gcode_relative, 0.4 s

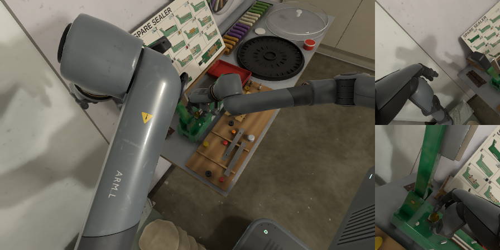R 638 -137 939, 5 3 -100, 98 19 5, 15, tips 17 24 124, 25 68 125, 6 44 75, -13 40 67. L 583 167 1312, 0 0 -100, -100 0 0, 96, tips 17 13 122, 29 -106 123, 6 -107 125, -18 -107 121. Base. Camera 268 260 1660, 41 -37 -83, -74 -67 -7

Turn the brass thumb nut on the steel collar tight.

T1 G91 G1 X-1.1 Y-9.3 Z-0.3 A0.0 B0.0 C0.0 S14.7
